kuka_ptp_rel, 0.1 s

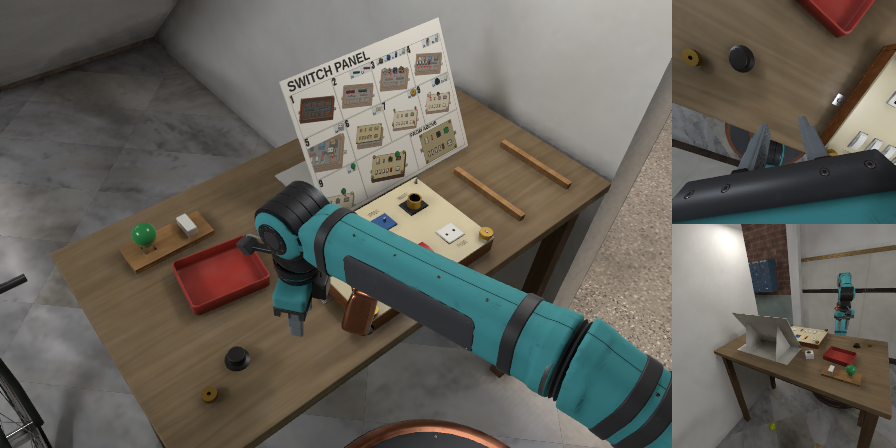R joints 0 -30 127 -1 83 154, 353 -6 933, 0 -2 -100, 43 -90 1, 40. Base. Camera -13 387 1710, 42 -55 -72, -78 -62 2

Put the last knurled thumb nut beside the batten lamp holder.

PTP_REL {A1 -3.76, A2 1.15, A3 -0.50, A4 0.14, A5 -0.72, A6 0.37}
